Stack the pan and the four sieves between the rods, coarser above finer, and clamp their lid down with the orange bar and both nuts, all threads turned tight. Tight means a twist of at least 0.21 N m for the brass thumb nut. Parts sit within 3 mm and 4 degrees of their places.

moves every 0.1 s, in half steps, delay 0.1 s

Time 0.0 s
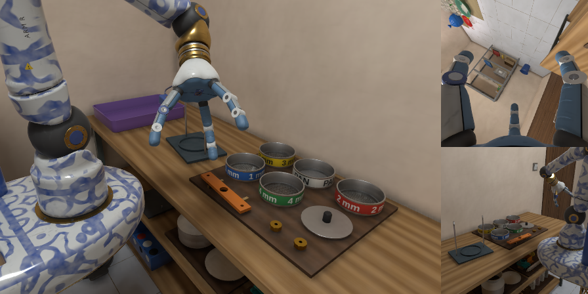C526 R495553369514569429594514531142t500418647i571541647m429541647e421477379

hold
R500494500
R500482500e500482500
R500466500e500464500
R500454500e500456500
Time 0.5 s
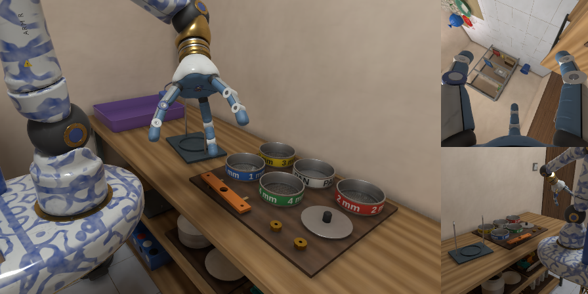C526 R495550369514569429594514531142t500418647i571541647m429541647e421476379

R500448500e497458496
R500452500e498458498
R500458500e500458500
R500460500e500458502
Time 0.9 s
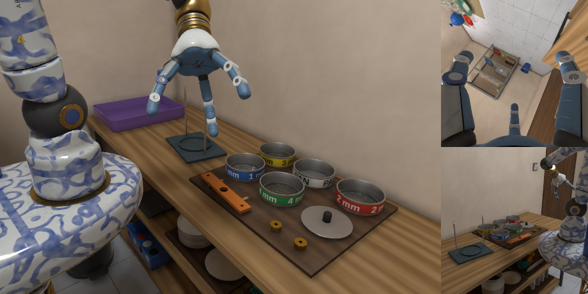C526 R495540369514569429594514531142t500418647i571541647m429541647e420467378

R500466500e503458504
R500480500e505466505
hold
hold
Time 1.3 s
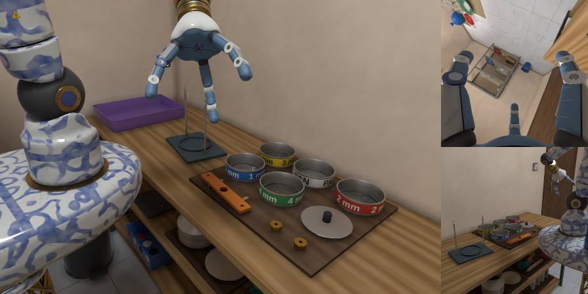C526 R495534369514569429594514531142t500418647i571541647m429541647e421458379

hold
hold
hold
B501504500
B503515500
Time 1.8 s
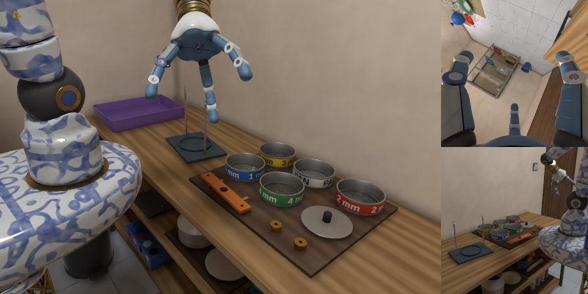C526 R495534369514569429594514531142t500418647i571541647m429541647e421458379

B506528500
B509539500
B510544500
B510543500
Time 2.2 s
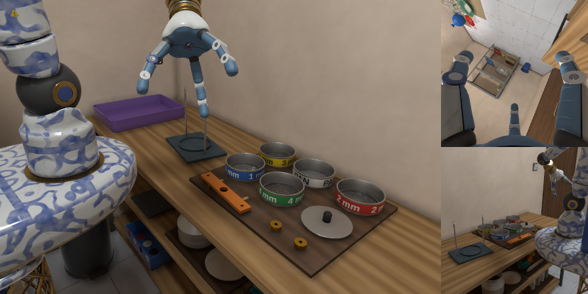C526 R489534378514569429594514531142t500418647i571541647m429541647e415458388

B509537500
B506526500
B503513500
hold
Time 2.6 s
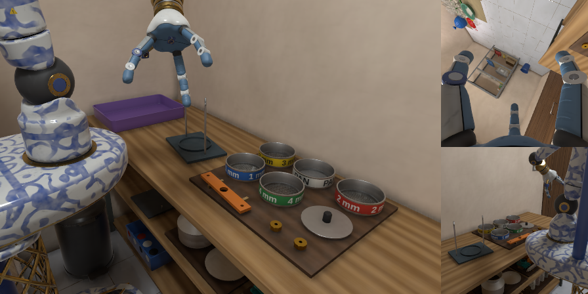C526 R479534392514569429594514531142t500418647i571541647m429541647e406458402

hold
hold
hold
hold
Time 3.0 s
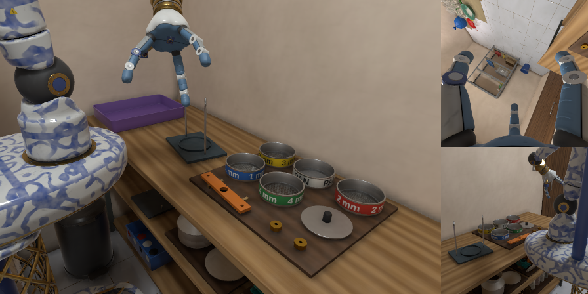C526 R479534392514569429594514531142t500418647i571541647m429541647e405458403

hold
hold
R499506506504502499500
R498516519512504498500
R495528534521508494500e496498511
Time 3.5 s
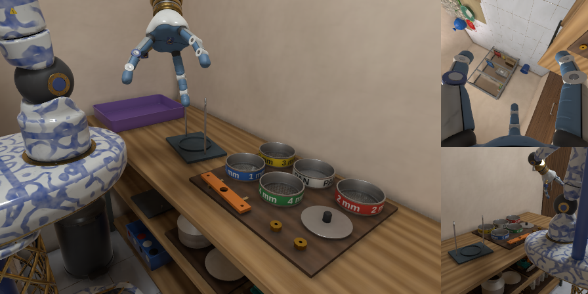C526 R479535394513570430594513531142t500418647i571541647m429541647e406458403

R494540548529514492500e496498519
R493548567539520490500e498498521
R495554585549526488500e501498522
R497558603556534484500e501498524
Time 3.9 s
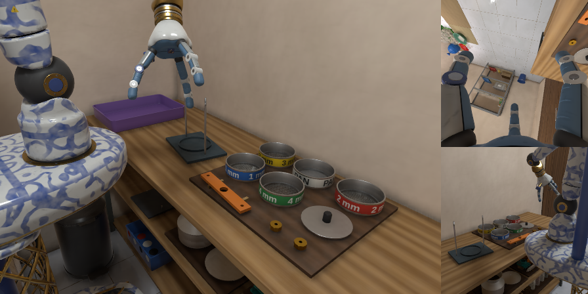C526 R478545406511584447598500520142t500418647i571541647m429541647e405457406

R504556620562544483500e505500525
R513550632568554482500e510500527
R527538639574562483500e512498526
R541524641578572482500e515498525
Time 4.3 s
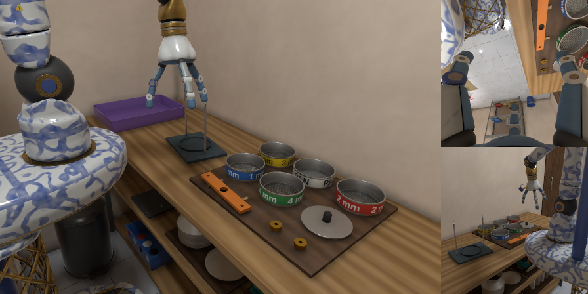C526 R479557434511598485597486480142t500418647i571541647m429541647e407457413

R560508633578582484500e521500522
R577494615579592486500e524502518
R592482589579600488500e527502511
R602474557576606491500
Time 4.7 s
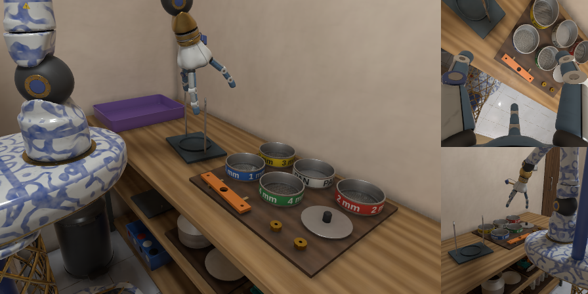C526 R493558462528592528563505422142t500418647i571541647m429541647e412457418

R604470521570608494500
R602472487567610496500
R591478457563610499500e526504488
R574484434556608503500e525504481
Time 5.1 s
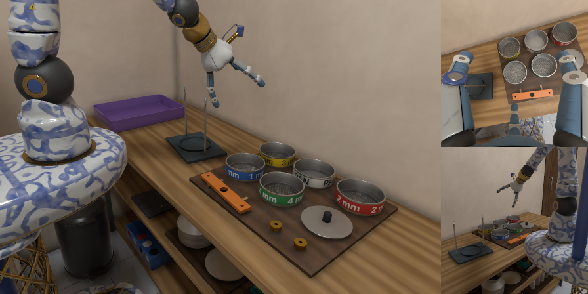C526 R516552465558573536492548413142t500418647i571541647m429541647e419458419

R561490412555612507500e521504475
R537498411547598509500e518502478
R516508419538584508500e514502481
R501514426530574508500e510502482
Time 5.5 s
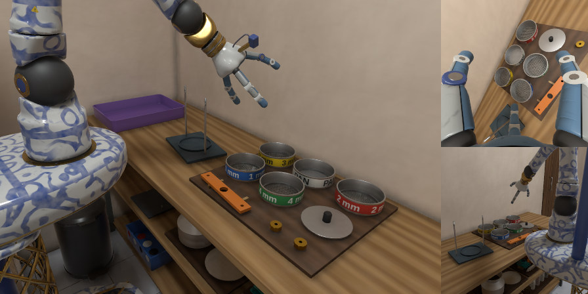C526 R527552447572569511439570463142t500418647i571541647m429541647e424458414

R491516438524562509500e509504484
R486514452518548509500e505502487
R487512466512536508500e504502489
R492508479507522505500e505502493
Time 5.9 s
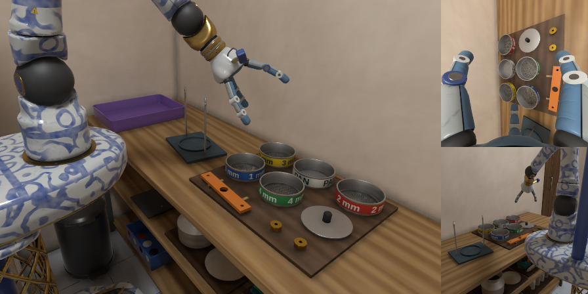C526 R525555434568573493427568505142t500418647i571541647m429541647e425459411

Re503500495
R500500498500502500500
hold
hold
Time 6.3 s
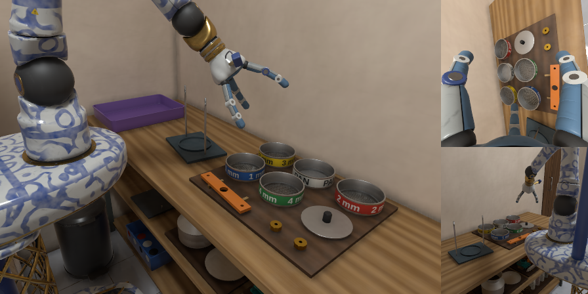C526 R524556432566574490427567511142t500418647i571541647m429541647e426459410

R506504509501500504500t500504500i497498500m503498500
R514512518501500506500t500509500i492495500m508495500
R523518524502500508500t500512500i490494500m510494500
R526520529502500510500t500510500i491495500m509495500
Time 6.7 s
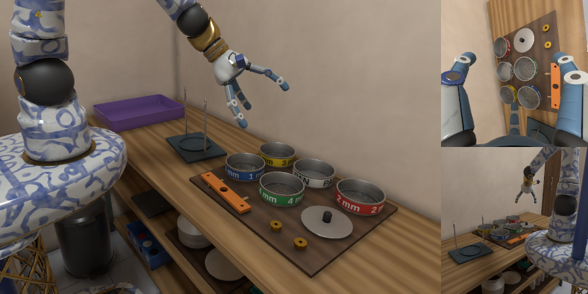C526 R526558434564576490425565512135t500424647i565538647m435538647e430460407

R525522532500500510500t500508500i491495500m509495500
R524524530500500508500t500506500i491495500m509495500
R526524529502500508500t500505500i491495500m509495500
R526524529502500510500t500506500i491495500m509495500
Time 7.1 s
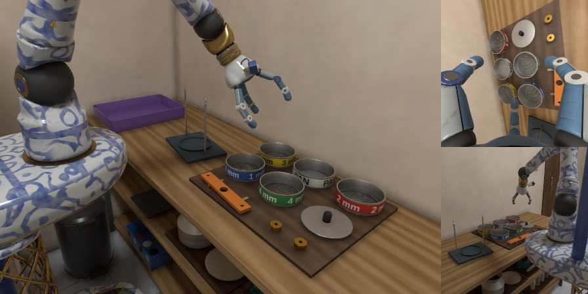C526 R532563441559581491420559512111t500435647i554531647m446531647e444466402

R524526530502500510500t500507500i491495500m509495500
R523526530502500508500t500507500i490495500m510495500
R522526528502498508500t500508500i490494500m510494500e551536498
R524528528502500510500t500508500i490494500m510494500
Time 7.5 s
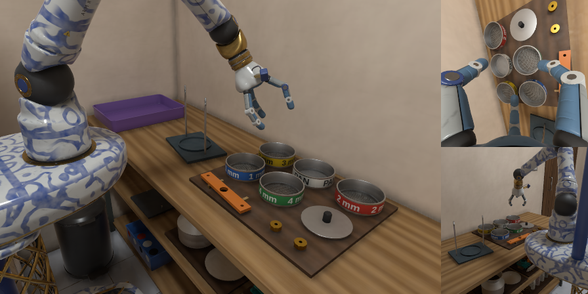C526 R537568448553585492416553513089t500443647i544525647m456525647e455473402

R524528526502500510500t500508500i490494500m510494500
R522528528502500508500t500508500i489494500m511494500
R522526528500500508500t500510500i489494500m511494500
R522528528502500510500t500512500i489493500m511493500
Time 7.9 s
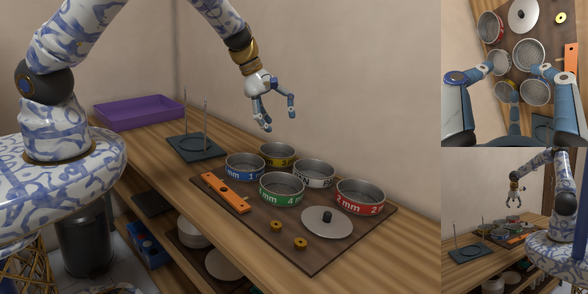C526 R542574454546588493413547514064t500453647i532518647m468518647e466481403

R522530526502500510500t500512500i489493500m511493500
R521530524502500508500t500513499i495497499m505497499
R522530526502500508500t500513499i494497499m506497499
R522530526502500508500t500513500
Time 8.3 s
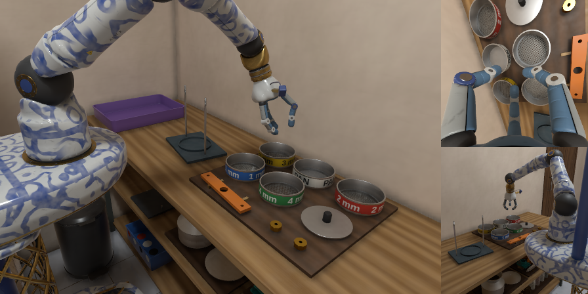C526 R547581459539592494409540514038t500468647i521512647m479512647e474489406

R522530526502498508500t500504498i491495497m509495497
R519530525502498510500t500501500i499499500m501499500
R519532525502500510500t500501500
R519532525502500508500t500511497i492495496m508495496
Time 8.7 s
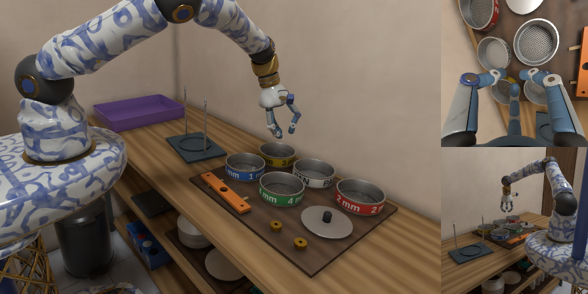C526 R551587465532594495407533514025t500475646i516509645m484509645e481498411

R520532527502500508500t500500501i501501501m499501501
R521532524502500508500t500501500i499500500m501500500
R521532524502500508500t500497502i505503503m495503503
R519532525502500508500
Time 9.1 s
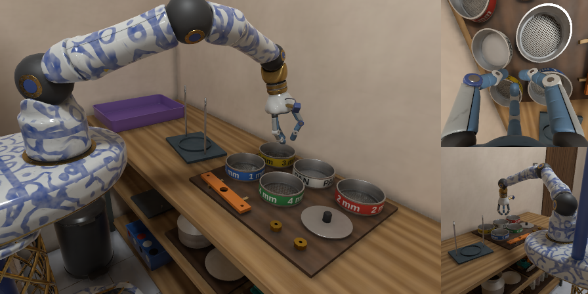C526 R556595470526597496405526515022t500479646i515509645m485509645e486508417

R519532525502500508500
R519532523502500508500
R517530521500500508500
R514526518501500506500
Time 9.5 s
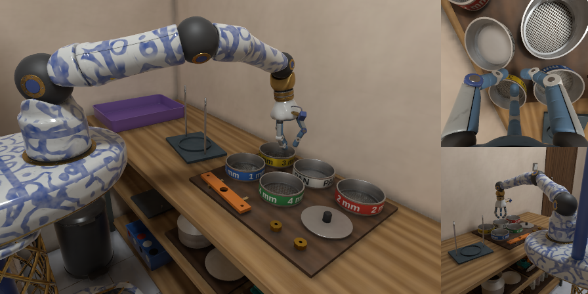C526 R560602476519598497403519515025t500479647i517510647m483510647e489519424

R508516511
R503504504500500500500
R500498500
hold
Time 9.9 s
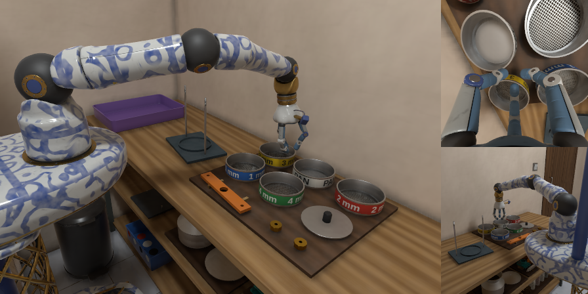C526 R561605478517599497403517515025t500479647i518510647m482510647e490526429

R500500500
R504508499
R507518496
R515532493
R521544492
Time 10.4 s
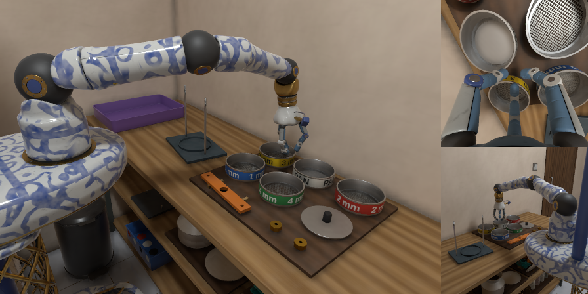C526 R562606477517599497403517515025t500479647i518510647m482510647e490527429

R519548492
R513546493
R505540497
R502536500
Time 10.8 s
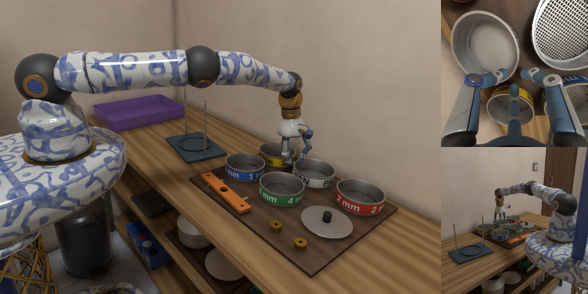C526 R566616476517599498403517515025t500479647i518510647m482510647e490536433

R500526500
R500516500
R500508500
hold
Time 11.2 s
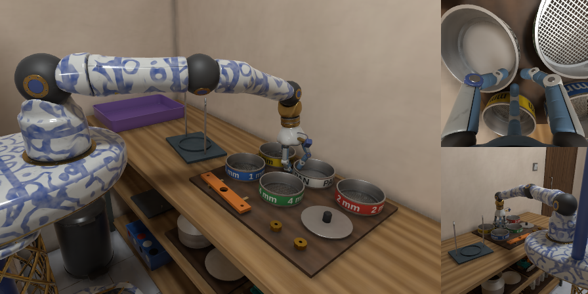C526 R566622475517599497403517515025t500479647i518510647m482510647e490540434

hold
Rt500503500i497498500m503498500
Rt500505500i495497500m505497500
Rt500505500
Rt500505500i495497500m505497500
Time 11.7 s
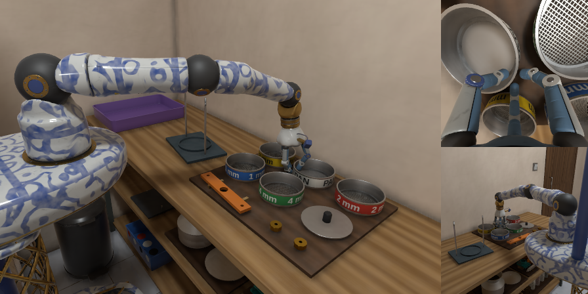C526 R566623476517599497403517515021t500481647i516509647m484509647e490540434

Rt500505500i495497500m505497500
Rt500505500i495497500m505497500
Rt500505500i495497499m505497499
Rt500500499i495497500m505497500
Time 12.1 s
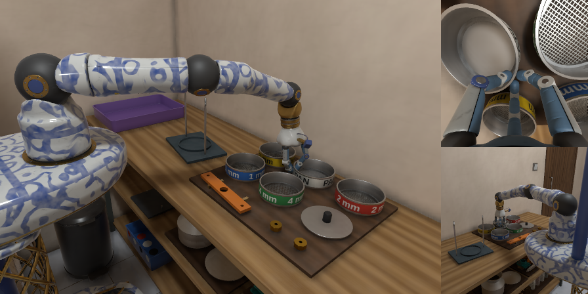C526 R566623476517599497403517515008t500487647i510506647m490506647e490540434

Rt500499500i495497500m505497500
Rt500504498i496497497m504498497
Rt500509496i493496494m508496494
Ri492496494m508496494
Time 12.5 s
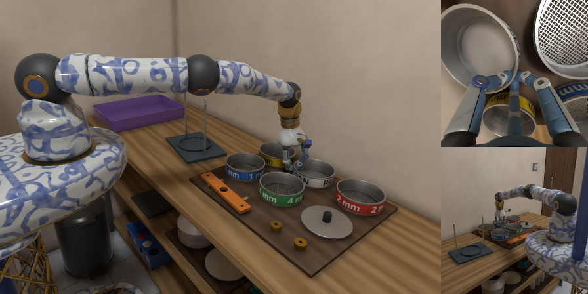C526 R566623476517599497403517515002t500488647i507504647m494504647e490540434

R500496500500500498500t500508497
R500488500499500496500
R500476500498500490500
R504460501496500482500
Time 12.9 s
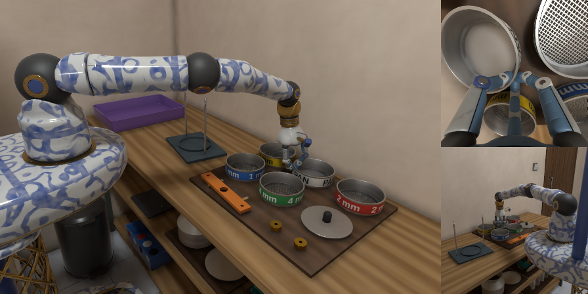C526 R566621476519598497403519515001t500489647i506504646m494504646e491539433

R504446501497500474500
R505440503496500470500
R504444501496498472500
R503460504498498480500
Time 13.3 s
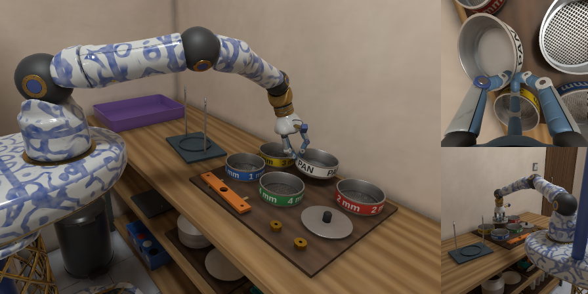C526 R568610476537593494409538514002t500488648i506505646m494505646e490525428

R502476502498500488500
R500488500499500494500
hold
hold
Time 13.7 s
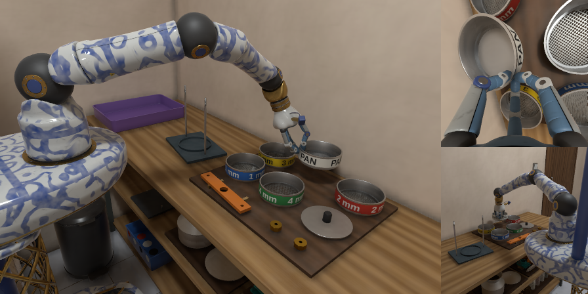C526 R568606476545589493412545513003t500488648i506505646m494505646e488518428

R500500500
R500498500500500498500
R500486500
R500470500500498498500
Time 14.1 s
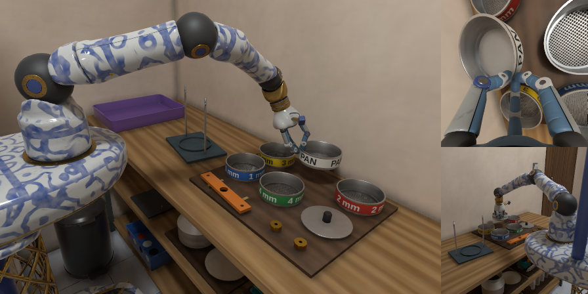C526 R568605476545589493412545513003t500488648i506505646m494505646e488517428

R500446500500494500500
R500424500500490500500
R496400501500488500500e484454473
R487384507500486500500
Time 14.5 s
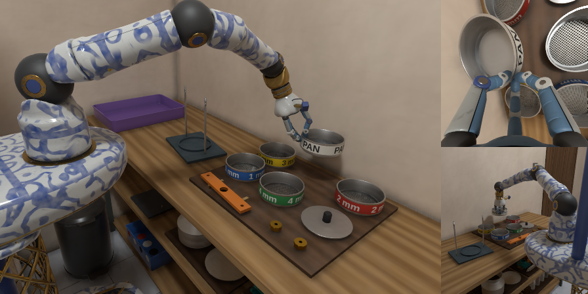C526 R568592476545589496411545508003t500488648i506505646m494505646e486511425

R473378516500484500500
R458382525500484500500
R436398536502484500500
R418418546502484500500
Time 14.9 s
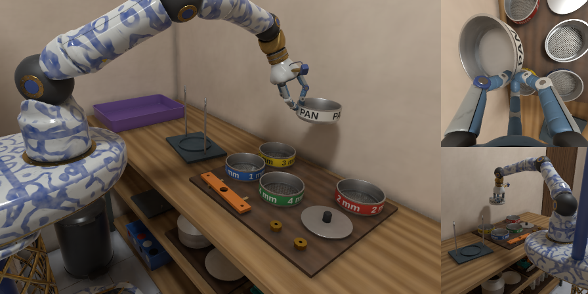C526 R561567480546589501411546498003t500488648i506505646m494505646e480498421

R403442557500484500500
R394462563500484500500
R387480566500484500500e465460509
R385492567500484500500
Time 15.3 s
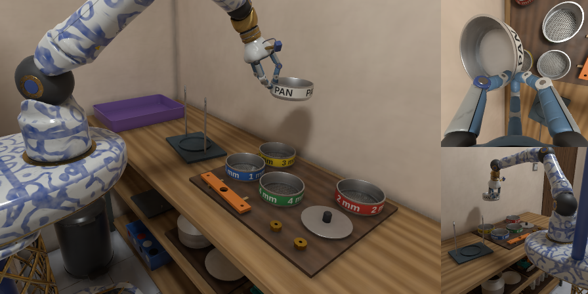C526 R539556493546589507412546487003t500488648i506505646m494505646e471485420

R385500569500484500500
R385500567500484500500
R385500567500484502500
R385498567502482502500
